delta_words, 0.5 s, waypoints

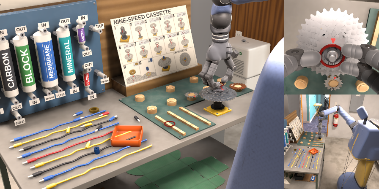R 273 585 1368, 0 100 -1, -83 0 -56, 30, tips 0 -28 158, 15 24 160, -15 25 160. Camera 1521, -2 41 91, 100 5 0

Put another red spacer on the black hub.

R down 4 tipaway 0 close 15t500503500i500497499m500498499
